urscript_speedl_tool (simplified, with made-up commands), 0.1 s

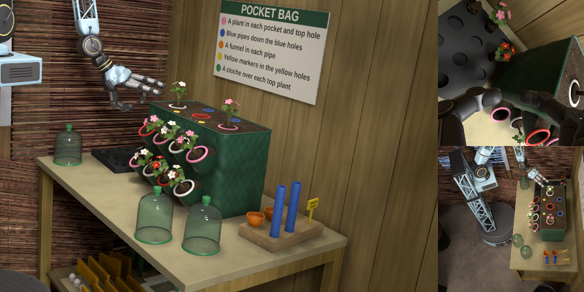R -266 426 1974, 64 75 18, 76 -57 -32, 26, tips 0 -26 158, 30 124 157, 0 23 160, -30 124 157. Camera 682, 3 27 96, 99 -11 0

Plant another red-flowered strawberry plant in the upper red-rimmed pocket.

speedl(in_tool([0.049, 0.006, 0.045, 0.40, 0.09, -1.04]), a=5)
rq_move(211)
set_thumb([0.000, 0.000, 0.000])
set_index([0.000, 0.000, 0.000])
set_middle([0.000, 0.000, 0.000])
set_ring([0.000, 0.000, 0.000])
